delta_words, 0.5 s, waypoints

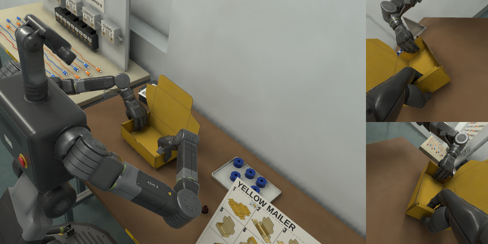R 54 1120 1047, -2 100 3, -56 -3 83, 4, tips 15 32 124, 18 50 124, 7 52 125, -12 55 121, -27 56 110. L -86 1139 1233, 4 100 -3, -68 5 73, 3, tips 15 -40 123, 20 -58 124, 5 -58 125, -12 -59 122, -27 -61 109. Base. Camera 1171, 8 66 75, 99 -12 0

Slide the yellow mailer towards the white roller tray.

R right 2 down 1 away 2 tipaway 0 close 4t505535483i502486493m498489495r501495498l502495498 L right 2 down 2 away 2 tipaway 0 close 3t504468482i500516493m500507497r500504498l501500501
